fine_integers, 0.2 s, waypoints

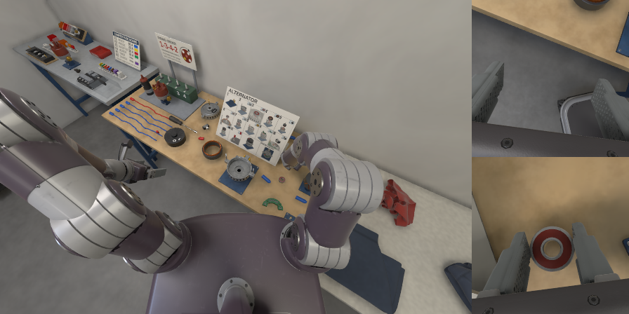R 483 -317 53, 39 -40 -83, -73 -69 0, 46. L 342 333 259, 51 -20 -83, -36 -93 0, 94. Base. Head 0 58. Camera 12 0 868, 53 0 -85, 0 -100 0
48268,-31745,5309,25733,-11143,7889,4606,34169,33253,25943,28589,-5272,8607,9400,0,0,0,-8,10112

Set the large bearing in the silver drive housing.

48054,-30052,10336,26028,-10657,7982,3614,34064,33290,25971,28583,-5270,8625,9400,-1,-6,1,-11,10112
